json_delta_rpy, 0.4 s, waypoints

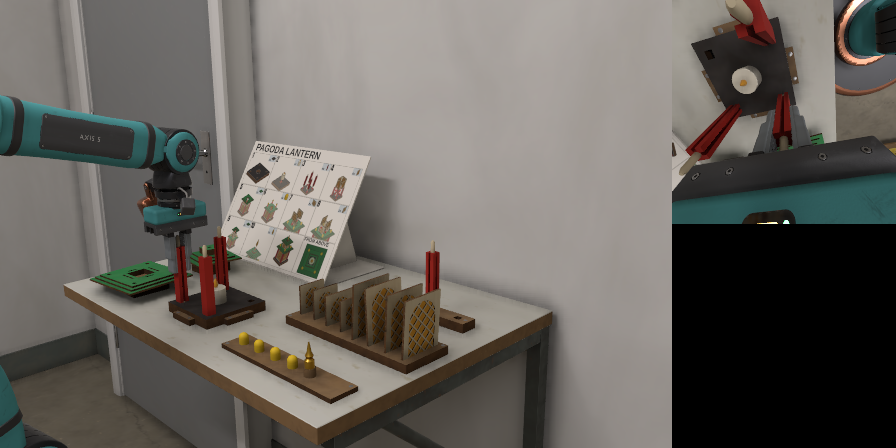R 398 146 96, 0 0 -100, -98 -22 0, 17. Camera 22 -1142 502, 48 84 -25, 87 -50 -2

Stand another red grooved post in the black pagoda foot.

{"arm": {"position": {"x": 0.2, "y": 0.6, "z": -1.5}, "rotation": {"roll": -0.1, "pitch": 0.0, "yaw": 0.0}, "grip": 0.26}}
